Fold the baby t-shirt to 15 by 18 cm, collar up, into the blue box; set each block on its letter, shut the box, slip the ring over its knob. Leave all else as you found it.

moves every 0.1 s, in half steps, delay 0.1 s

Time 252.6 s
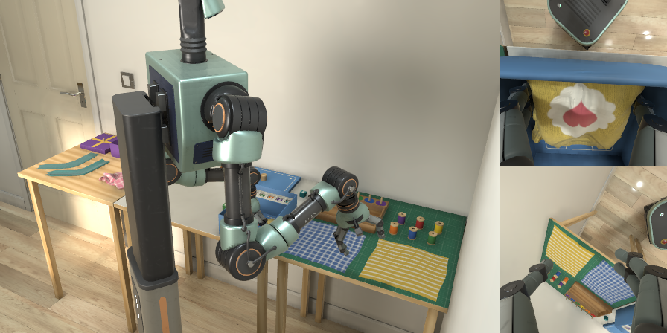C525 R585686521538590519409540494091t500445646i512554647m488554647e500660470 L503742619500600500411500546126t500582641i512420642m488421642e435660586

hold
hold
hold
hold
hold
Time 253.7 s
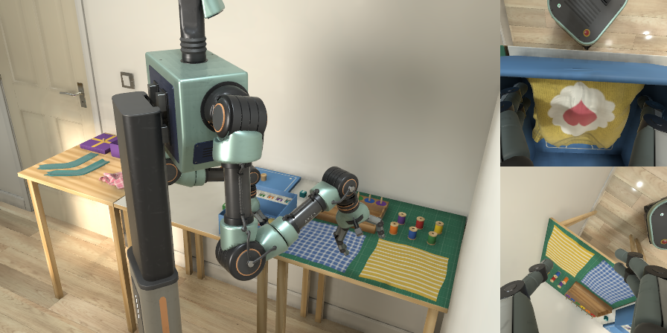C525 R585686521538590519409540494091t500445646i512554647m488554647e500660470 L503741619500600500411500546126t500587638i512414640m488415639e434660586

L498472501
L499464503
L501460504
L501460504
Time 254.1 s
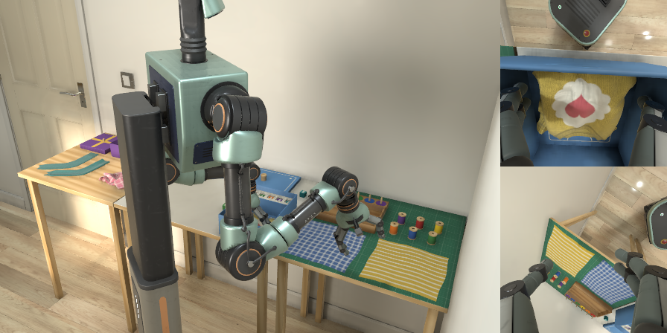C525 R585686521538590519409540494091t500445646i512554647m488554647e500660470 L503736619500600500411500546126t500587638i512414640m488415639e433660586

L499460504
L500464506
L503466509
L507466513
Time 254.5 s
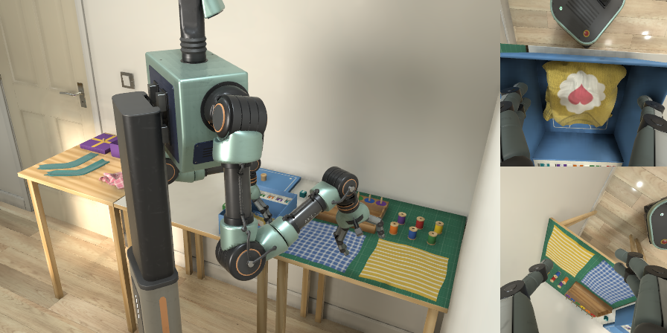C525 R585686521538590519409540494091t500445646i512554647m488554647e500660470 L504728620500600500411500546126t500587638i512414640m488415639e432660586

L509468518
L511470524
L514470529
L515472531
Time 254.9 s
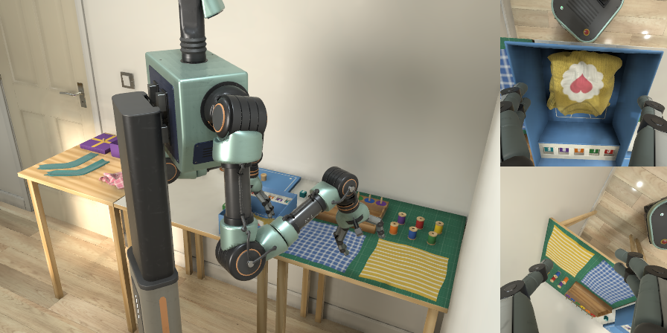C525 R585686521538590519409540494091t500445646i512554647m488554647e500660470 L506722624500600500411500546126t500587638i512414640m488415639e434661590

L516476534
L516478533
L513482529
L510486522
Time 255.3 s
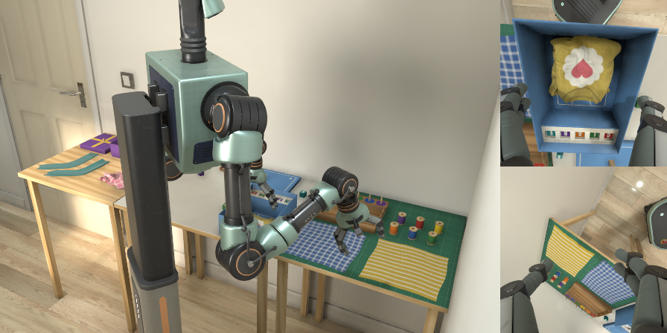C525 R585686521538590519409540494091t500445646i512554647m488554647e500660470 L509717631500600500411500546126t500587638i512414640m488415639e437661598

L504492511
hold
hold
hold
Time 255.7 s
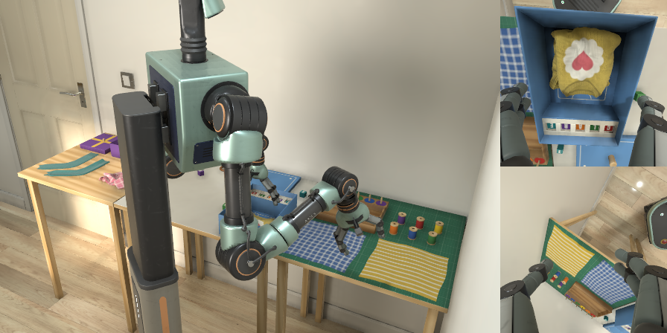C525 R585686521539590519409540494091t500445646i512554647m488554647e500660470 L511715634500600500411500546126t500587638i512414640m488415639e438661602

L502504506
L506510511
L509518518
L511524519
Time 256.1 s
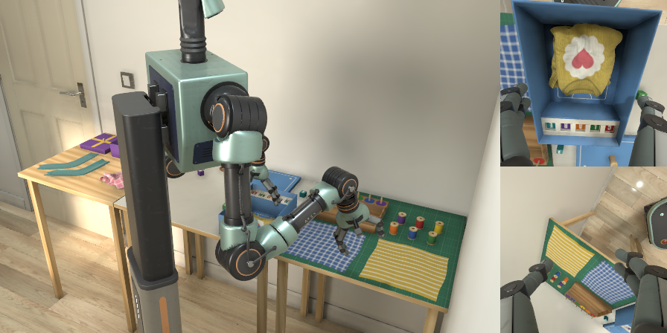C525 R585686521539590518409540494091t500445646i512554647m488554647e500660470 L512717635500600500411500546126t500587638i512414640m488415639e439662603

L510530516
L503530509
L500532506
L499532503
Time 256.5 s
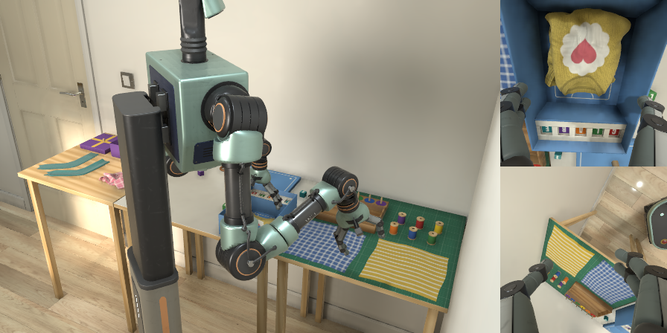C525 R585686521538590519409540494091t500445646i512554647m488554647e500660470 L514723638500600500411500546126t500587638i512414640m488415639e441662605

L499534498
L499534498
L499536498
L497536499
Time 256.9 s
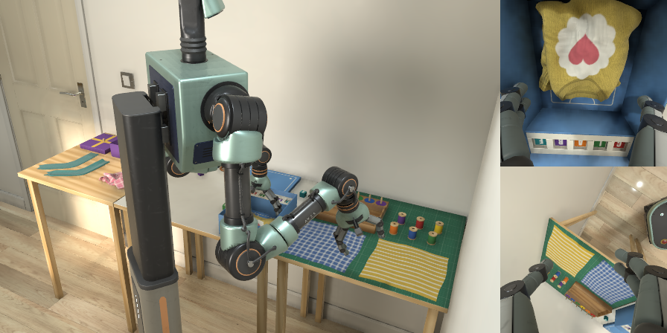C525 R585686521539590519409540494091t500445646i512554647m488554647e500660470 L514731638500600500411500546126t500587638i512414640m488415639e442662605

L497538499
L498536501
L498530501
L498520501
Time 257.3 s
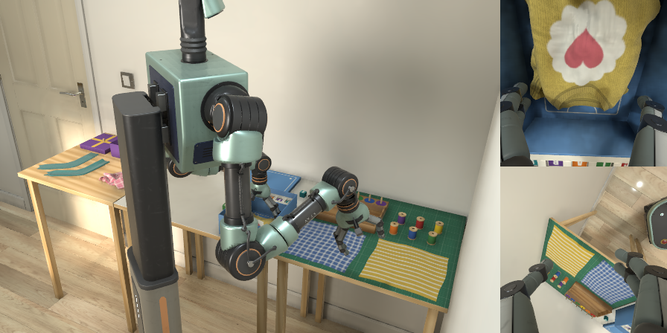C525 R585686521539590519409540494091t500445646i512554647m488554647e500660470 L514739638500600500411500546126t500587638i512414640m488415639e444662604

L497510499
L499502498
hold
hold
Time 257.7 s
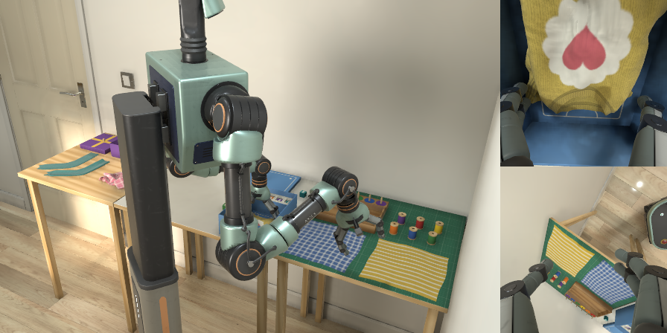C525 R585686521539590519409540494091t500445646i512554647m488554647e500660470 L514741638500600500411500546126t500587638i512414640m488415639e445662604

hold
L498502501
L498506501
L498508501
L497508499
